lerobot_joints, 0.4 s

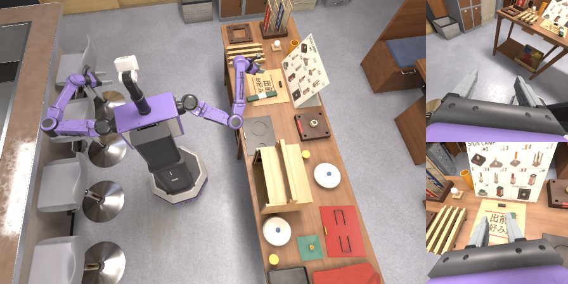R joints 127 134 90 119 -3 117 7, 201 -746 277, 11 -76 -65, -99 -16 1, 37. L joints 121 79 56 111 128 54 -77, 510 224 215, 29 -79 -54, -94 -35 0, 80. Torso joints 694. Base. Camera -766 -180 1602, 40 -9 -91, -30 -95 -4
{"right_j1.pos": 126.7, "right_j2.pos": 134.1, "right_j3.pos": 90.3, "right_j4.pos": 119.3, "right_j5.pos": -3.3, "right_j6.pos": 117.4, "right_j7.pos": 6.7, "right_grip.pos": 39, "left_j1.pos": 121.0, "left_j2.pos": 79.4, "left_j3.pos": 56.3, "left_j4.pos": 110.7, "left_j5.pos": 127.6, "left_j6.pos": 54.4, "left_j7.pos": -76.5, "left_grip.pos": 85, "t1.pos": 693.7, "forward.pos": 0.0, "left.pos": 0.0, "turn_left.pos": 0.0}

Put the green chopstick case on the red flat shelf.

{"right_j1.pos": 125.1, "right_j2.pos": 132.9, "right_j3.pos": 72.8, "right_j4.pos": 116.7, "right_j5.pos": -15.9, "right_j6.pos": 117.2, "right_j7.pos": 26.5, "right_grip.pos": 70, "left_j1.pos": 121.0, "left_j2.pos": 79.5, "left_j3.pos": 56.3, "left_j4.pos": 110.8, "left_j5.pos": 127.6, "left_j6.pos": 54.5, "left_j7.pos": -76.5, "left_grip.pos": 85, "t1.pos": 693.6, "forward.pos": 0.0, "left.pos": 0.0, "turn_left.pos": 0.0}
